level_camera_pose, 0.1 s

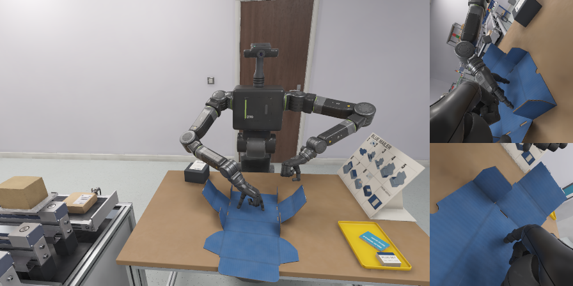R 154 714 931, -2 99 -15, 98 -1 -19, 71, tips 15 -12 123, 15 104 124, 6 44 74, -10 40 66, -22 39 60. L 335 611 993, -18 91 -36, 98 18 -4, 9, tips 16 -17 107, 20 -38 69, 6 -44 74, -10 -41 66, -21 -39 60. Base. Camera 727, -1 37 93, 100 3 0
R538679483498599485598499481071t500500500i500500500m500500500r500500500l500500500 L584653498482591464598518496009t500500500i500500500m500500500r500500500l500500500 B500500500

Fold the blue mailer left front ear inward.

R538682484497599486598500481056t502516504i501487503r500499500l501500499 L581655501483586451599513490008i500500499m500500499r500500499l500500499
